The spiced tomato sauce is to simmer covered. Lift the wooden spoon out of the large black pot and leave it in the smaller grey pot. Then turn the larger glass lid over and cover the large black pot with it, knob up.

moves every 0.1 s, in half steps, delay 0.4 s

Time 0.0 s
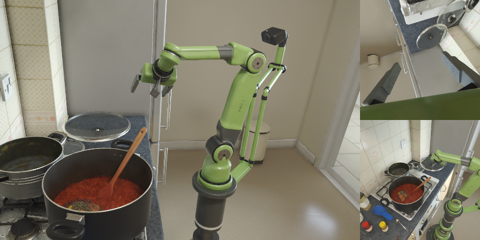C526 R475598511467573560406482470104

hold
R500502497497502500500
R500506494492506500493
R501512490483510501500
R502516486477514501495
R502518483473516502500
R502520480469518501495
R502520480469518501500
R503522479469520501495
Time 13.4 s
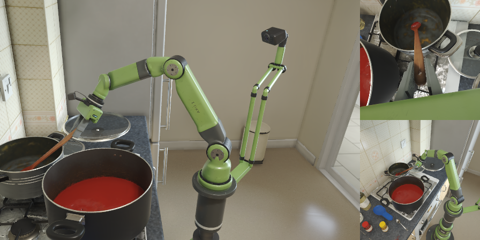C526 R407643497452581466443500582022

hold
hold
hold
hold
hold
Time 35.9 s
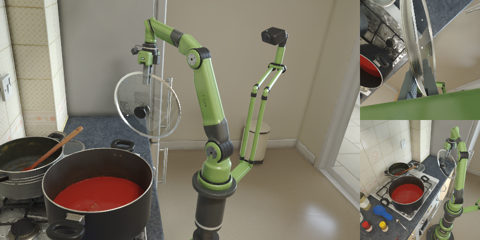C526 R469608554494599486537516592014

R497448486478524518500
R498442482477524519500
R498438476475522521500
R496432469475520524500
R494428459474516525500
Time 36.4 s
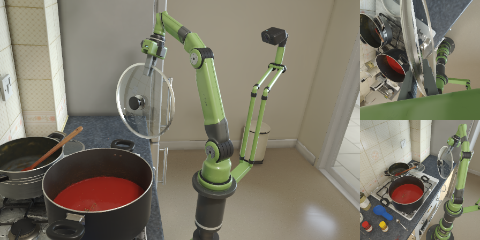C526 R469597551476592468553540575014

R494422448473514527500
R490422437470508529500
R489426424471504531500
R485438410471500531500
R483450397471494531500
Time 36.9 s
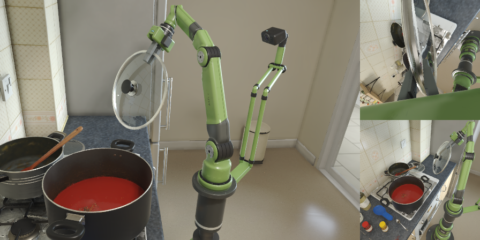C526 R468581543453577457556564553015

R480472389470488529500
R477494386474486525500
R479514390477484522500
R482528393480484519500
R486538394478484518500
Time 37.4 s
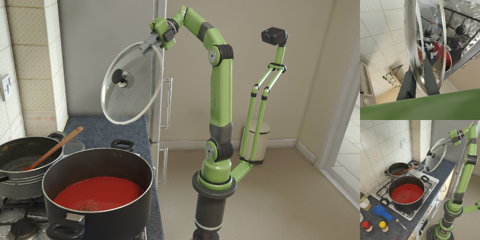C526 R464566520437551442537586535016

R489542397479486516500
R492544403481486515500
R493548401482486513500
R496548401482486513500
R499546401483488512500
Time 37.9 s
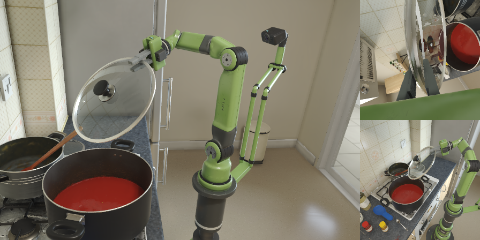C526 R459572494437530428519595522016

R499542404483490512500
R499536412485490510500
R499526434488492508500
R498512458489494506500
R498500482
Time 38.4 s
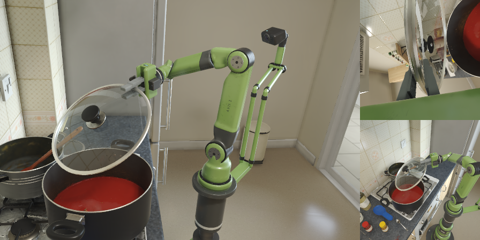C526 R458587466443513419507599510016

hold
hold
hold
hold
R500490497
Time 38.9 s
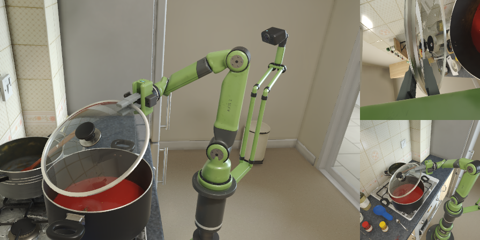C526 R457593453447507416504600505016

hold
hold
hold
hold
hold
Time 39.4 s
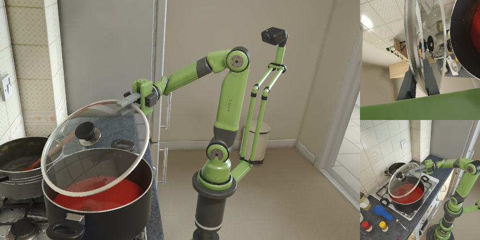C526 R457593453447507416504600505016

hold
hold
hold
hold
hold
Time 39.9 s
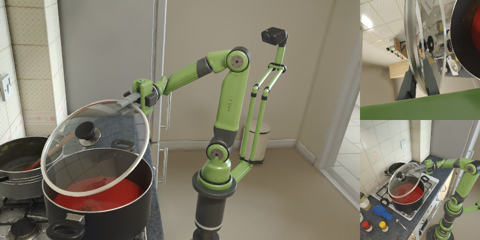C526 R457593453447507416504600505016

hold
hold
hold
hold
hold
